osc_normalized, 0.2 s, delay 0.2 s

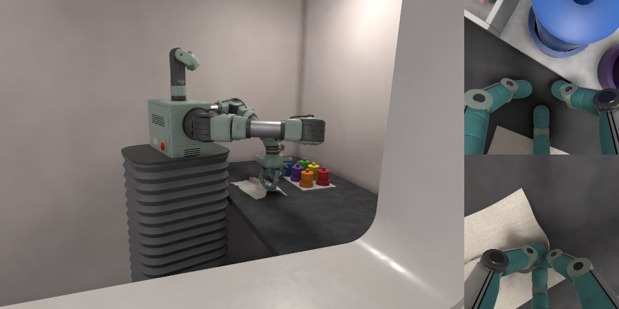R 362 -217 920, -2 -11 -99, -94 -34 6, 6, tips 0 -4 145, -6 5 144, -19 9 142. L 524 -45 901, 33 9 -94, 72 -67 19, 25, tips 0 21 146, 18 -10 146, -18 -11 147. Base. Camera -479 -1257 1396, 50 83 -24, 86 -52 1

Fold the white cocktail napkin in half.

[0.000, 0.000, 0.000, 0.000, 0.000, 0.000, 0.77, 0.000, 0.000, 0.000, 0.000, 0.000, 0.000, 0.000, 0.000, 0.000, -0.026, 0.011, 0.042, 0.000, 0.000, 0.000, 0.21, 0.000, 0.013, 0.000, 0.009, -0.006, 0.000, -0.036, -0.021, -0.002, 0.000, 0.000, 0.000]
